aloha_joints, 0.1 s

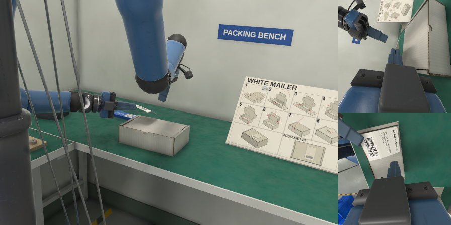R joints -21 28 81 12 -106 -74, 555 14 179, -3 21 -98, 99 16 0, 0. L joints 4 -21 98 -87 44 -4, 458 86 148, 76 -64 -11, -17 -2 -99, 0. Torso joints 765. Base. Camera -427 -645 502, 80 51 -31, 55 -83 6
[0.064, -0.360, 1.718, -1.514, 0.764, -0.062, 0.00, -0.364, 0.494, 1.413, 0.214, -1.857, -1.299, 0.00, 0.765, 0.000, 0.000, 0.000]

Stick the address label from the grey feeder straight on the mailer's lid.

[-0.118, -0.368, 1.710, -1.444, 0.606, -0.099, 0.00, -0.364, 0.494, 1.412, 0.214, -1.856, -1.299, 0.00, 0.765, 0.000, 0.000, 0.000]
